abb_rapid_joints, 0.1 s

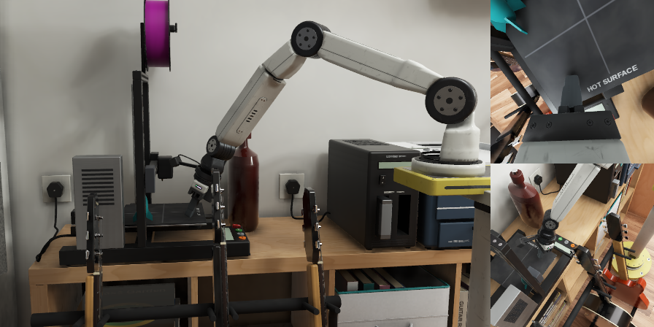R joints 36 61 81 27 14 140, 612 -343 100, 41 -17 -90, -37 -93 0, 0. Camera 647 877 406, -14 -98 -15, -99 14 0
MoveAbsJ [36.3,61.1,80.6,27.3,14.1,140.5], vmax, fine, tool0;
g_MoveTo 0.0;

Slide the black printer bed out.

MoveAbsJ [37.6,60.3,84.1,33.0,12.6,133.6], vmax, fine, tool0;
